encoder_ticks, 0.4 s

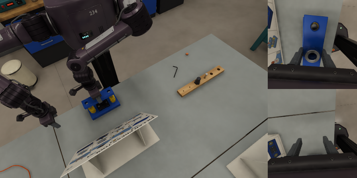R joints 113 83 -126 120 -77 -4 31, 360 -369 122, 0 0 -100, -100 -8 0, 60. L joints 104 -11 -110 96 -67 11 112, 338 -120 136, 1 1 -100, -100 -8 -1, 50. Torso joints 821. Base. Camera 817 -53 856, -51 16 -85, 43 90 -9
3339,2990,611,3416,1171,2000,2403,60,3235,1921,802,3139,1287,2177,3318,50,821,0,0,2048

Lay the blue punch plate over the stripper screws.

3338,2991,611,3416,1171,1999,2403,60,3215,1919,784,3135,1298,2158,3315,40,822,0,0,2048
